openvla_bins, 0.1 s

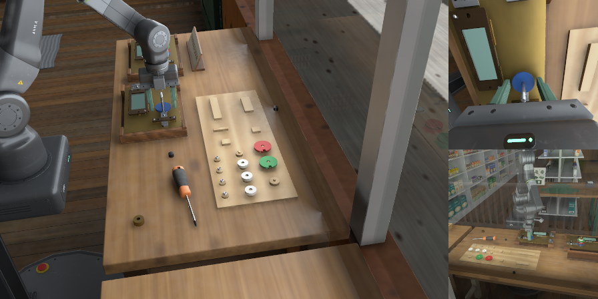R -186 -135 1452, 4 79 61, 99 -12 9, 56. Base. Camera 815, -4 -79 -61

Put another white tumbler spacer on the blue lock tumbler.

128 124 125 128 128 128 131 128 128 128
